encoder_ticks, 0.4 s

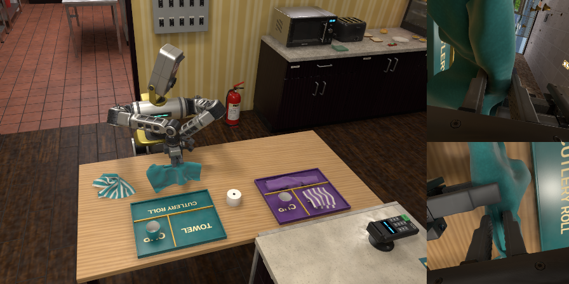R joints 119 6 -106 66 -57 93 -34, 481 -6 153, -3 0 -100, 100 0 -3, 15. L joints 117 8 -126 127 19 -102 42, 479 32 134, 100 0 -4, 4 0 100, 27. Torso joints 289. Base. Camera 1707 -229 1178, -77 26 -58, 29 95 4
3406,2117,841,2797,1400,3102,1660,15,3378,2143,618,3492,2265,887,2520,27,289,0,0,2048

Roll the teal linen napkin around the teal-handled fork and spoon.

3404,2120,840,2804,1398,3098,1662,15,3378,2144,618,3492,2263,885,2522,22,289,0,0,2048
